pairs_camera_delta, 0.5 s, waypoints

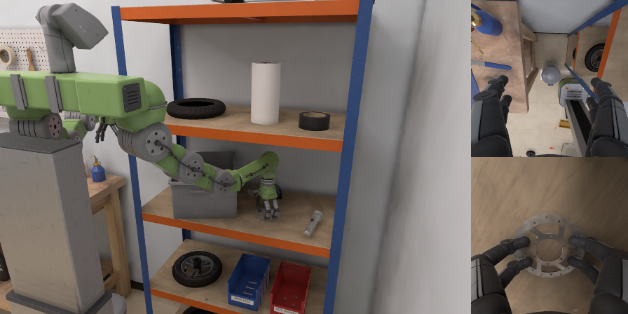R 137 256 1458, 0 94 34, -32 -32 89, 56, tips 18 -36 136, 18 36 136, -18 36 136, -18 -36 136. L -631 -80 1667, 0 94 34, 94 11 -31, 126, tips 18 74 147, 18 -74 147, -18 -74 147, -18 74 147. Camera 737, 0 -94 -34

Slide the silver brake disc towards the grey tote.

R: position x=+5 y=-11 z=-4 rotation rx=+0.4 ry=+3.2 rz=+1.2 grip=+1 thumb thumb_x=+0 thumb_y=-1 thumb_z=+1 index index_x=+0 index_y=+1 index_z=+0 middle middle_x=+0 middle_y=+0 middle_z=+0 ring ring_x=+0 ring_y=+0 ring_z=+0 | L: position x=+2 y=+0 z=+1 rotation rx=+0.0 ry=+0.0 rz=+0.1
